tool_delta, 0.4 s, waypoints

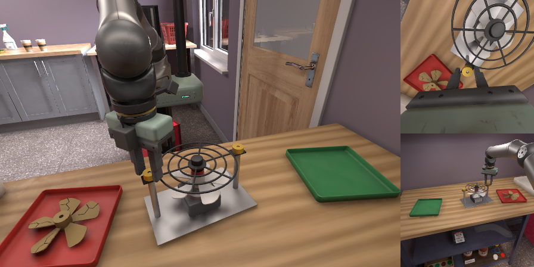R -109 270 325, 0 100 0, 88 0 -48, 33. Base. Camera 1258, -2 50 86, 100 3 0

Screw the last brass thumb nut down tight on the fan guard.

R500500500500500478467 B500501500
